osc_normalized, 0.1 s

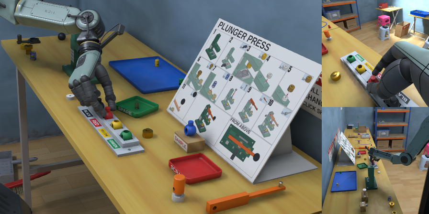R 152 -640 46, 9 -58 -81, -99 -15 0, 11, tips 20 34 148, 21 75 150, 8 54 77, -13 52 68. Camera -740 -1565 623, 71 58 -40, 65 -75 6

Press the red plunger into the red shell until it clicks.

[0.000, 0.000, 0.000, 0.000, 0.000, 0.000, 0.84, -0.006, 0.003, 0.000, 0.000, 0.000, 0.000, 0.000, 0.000, 0.000, 0.000, -0.008, 0.016]
